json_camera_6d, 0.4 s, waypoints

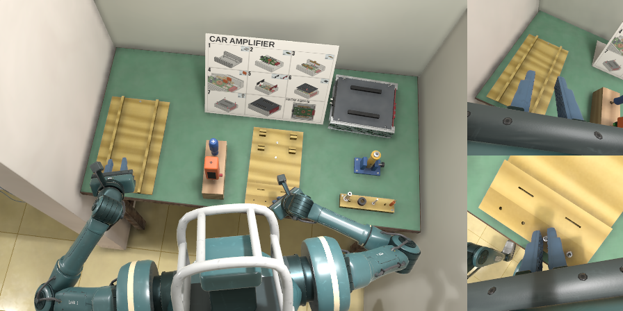R 148 154 1557, -23 3 97, 79 -58 20, 9. L -335 22 1341, -8 -55 83, 99 -12 2, 30. Base. Camera 1539, -2 -35 -93
{"right": {"position": [0.148, 0.154, 1.557], "rotation": [-0.573, -0.812, -0.110, 0.787, -0.583, 0.203], "gripper": 0.009}, "left": {"position": [-0.335, 0.022, 1.341], "rotation": [-0.084, -0.826, -0.557, 0.993, -0.117, 0.023], "gripper": 0.030}, "base": [0.000, 0.000, 0.000]}

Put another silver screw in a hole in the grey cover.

{"right": {"position": [0.148, 0.153, 1.554], "rotation": [-0.573, -0.812, -0.110, 0.787, -0.582, 0.203], "gripper": 0.000}, "left": {"position": [-0.335, 0.022, 1.341], "rotation": [-0.084, -0.826, -0.557, 0.993, -0.117, 0.023], "gripper": 0.030}, "base": [0.000, 0.000, 0.000]}
